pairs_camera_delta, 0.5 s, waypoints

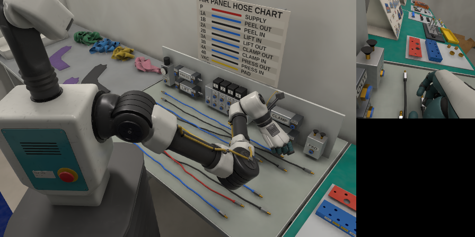R 398 117 1071, 36 63 69, 41 55 -72, 17, tips 17 25 106, 17 70 107, 6 44 74, -10 40 66, -22 39 60. Base. Camera 854, -7 -77 -63

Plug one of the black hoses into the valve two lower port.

position x=+68 y=+59 z=-26 rotation rx=-0.7 ry=+12.3 rz=+18.3 grip=+1 thumb thumb_x=+0 thumb_y=+0 thumb_z=+0 index index_x=+0 index_y=+0 index_z=+0 middle middle_x=+0 middle_y=+0 middle_z=+0 ring ring_x=+0 ring_y=+1 ring_z=+0 little little_x=+1 little_y=+0 little_z=-1 | base forward=+0 left=+0 turn_left=+0.0
